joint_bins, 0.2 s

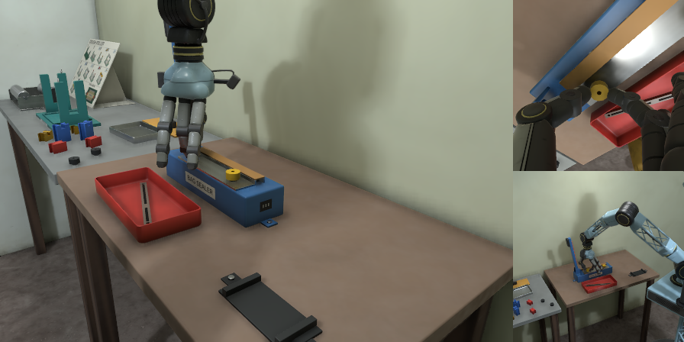R joints -36 46 -30 92 29 49 146, 757 200 97, -1 1 -100, -88 -47 0, 21, tips 0 -22 175, 30 105 172, 0 22 177, -30 101 173. Torso joints 531. Camera 171 -388 355, 76 54 -36, 58 -81 1

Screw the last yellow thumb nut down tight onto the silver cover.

120 131 116 129 139 130 171 10 128 124 129 128 130 128 128 136 131 128 129 128 128
